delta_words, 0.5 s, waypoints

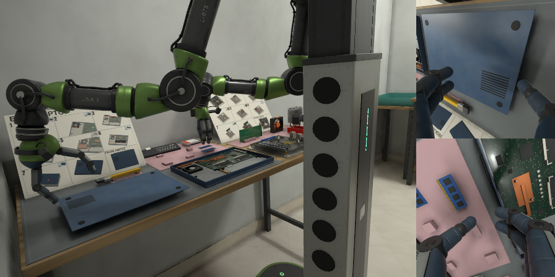R -40 267 1087, 1 100 -6, 33 -6 -94, 27, tips 0 -23 145, 12 22 147, -12 21 147. L -377 245 647, 38 88 28, -70 48 -53, 96, tips 0 57 145, 12 -56 146, -12 -55 146. Base. Camera 343, -2 24 97, 100 9 0

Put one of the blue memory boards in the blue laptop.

R right 10 down 6 away 63 tipaway 3 ccw 17 tipleft 1 close 1t500500500i500500500m500500500 L right 0 open 1t500500500i500500500m500499500 B500500500
